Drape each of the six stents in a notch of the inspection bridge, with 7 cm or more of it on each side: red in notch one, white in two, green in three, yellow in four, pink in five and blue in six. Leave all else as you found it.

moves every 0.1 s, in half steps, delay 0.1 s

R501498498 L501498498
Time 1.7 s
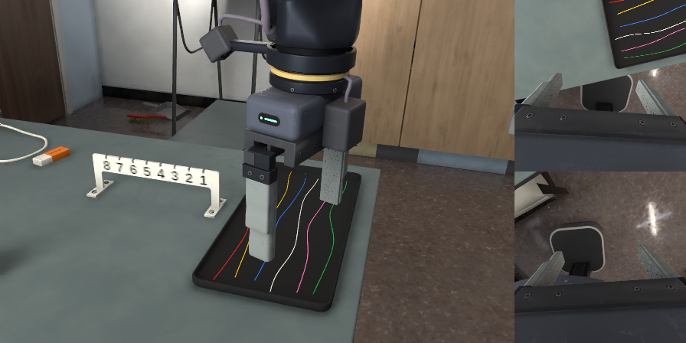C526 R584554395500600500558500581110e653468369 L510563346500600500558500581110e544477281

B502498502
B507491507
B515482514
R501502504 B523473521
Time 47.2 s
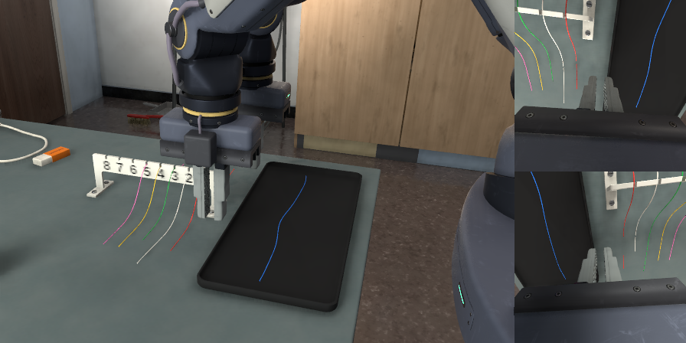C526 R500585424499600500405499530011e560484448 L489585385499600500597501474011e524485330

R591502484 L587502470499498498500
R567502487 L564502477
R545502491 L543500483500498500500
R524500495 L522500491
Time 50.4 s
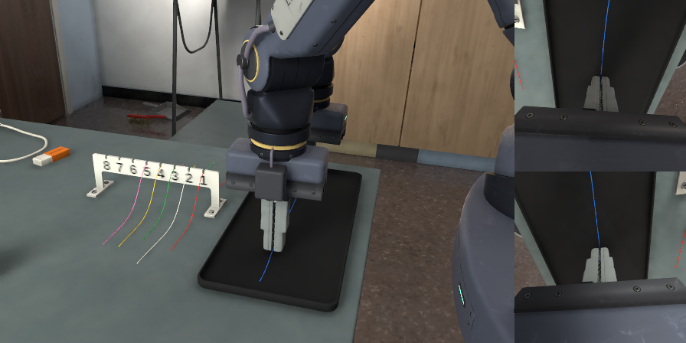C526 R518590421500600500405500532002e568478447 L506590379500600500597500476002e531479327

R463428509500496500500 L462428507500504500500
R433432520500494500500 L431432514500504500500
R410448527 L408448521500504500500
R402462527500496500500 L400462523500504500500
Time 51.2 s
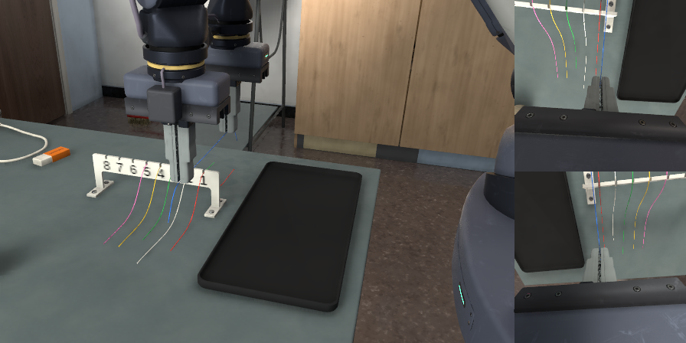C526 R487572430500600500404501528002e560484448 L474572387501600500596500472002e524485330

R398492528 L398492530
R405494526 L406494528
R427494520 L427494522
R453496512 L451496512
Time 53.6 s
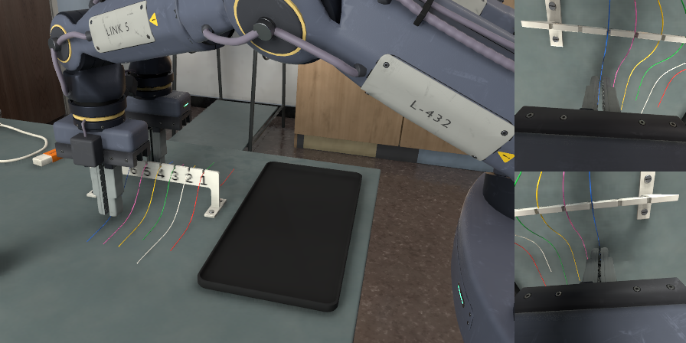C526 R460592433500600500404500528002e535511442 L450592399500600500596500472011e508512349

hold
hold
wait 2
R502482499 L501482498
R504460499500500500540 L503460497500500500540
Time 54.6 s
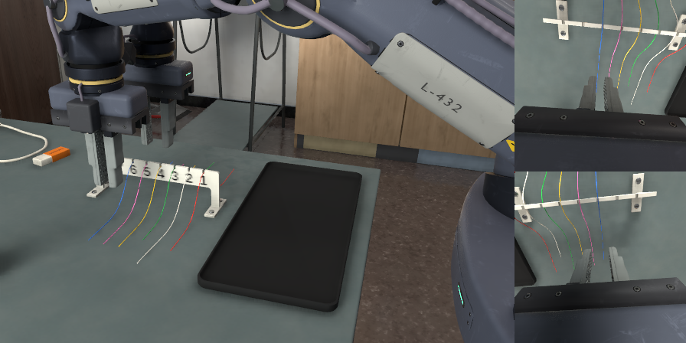C526 R462578433500600500404500528032e538505442 L451578397500600500596500472015e510507347

R562426526500500500540 L540424446500500500540
R562436526500500500540 L540434446500500500540
R547452519500500500540 L531452456500500500540
R533466513499500498528 L520468469500500500540
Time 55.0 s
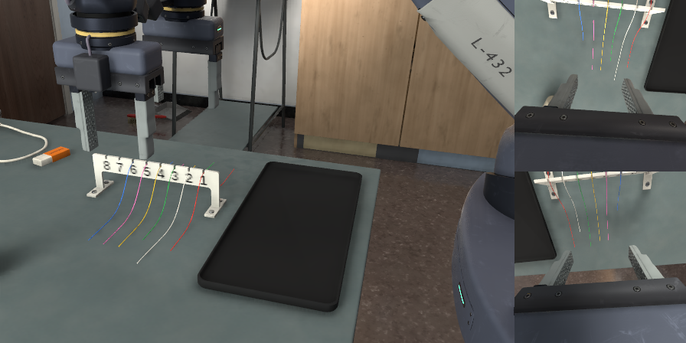C526 R474563438499600500404499528089e550492446 L459563387500600501596500472072e517493337

R516484506 L511486486499500498531
L505494496
hold
hold
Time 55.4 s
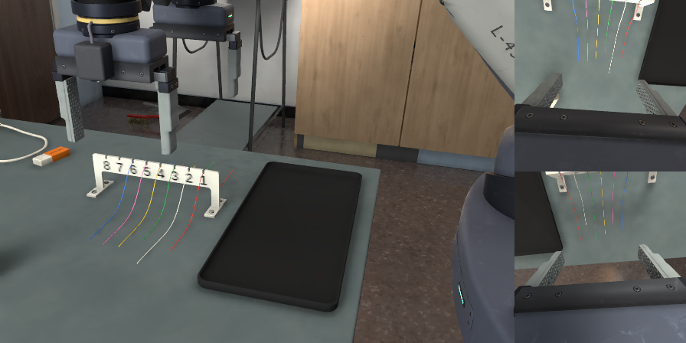C526 R476560439500600500404500528110e554489448 L460560384500600500596500472110e519490333

hold
hold
hold
hold
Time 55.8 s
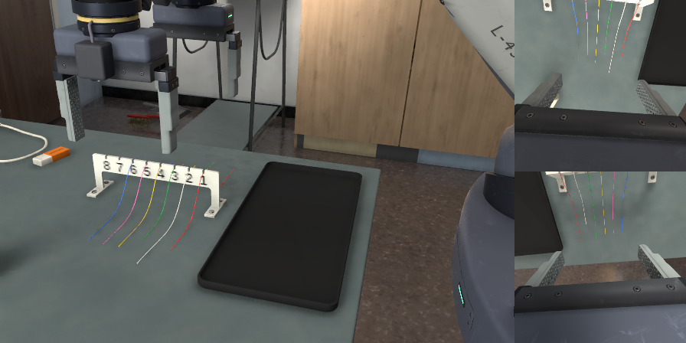C526 R476560439500600500404500528110e554489448 L460560384500600500596500472110e519490333

hold
hold
hold
hold
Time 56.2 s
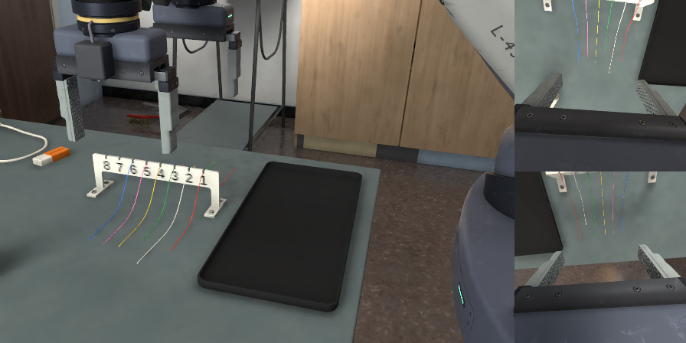C526 R476560439500600500404500528110e554489448 L460560384500600500596500472110e519490333

done
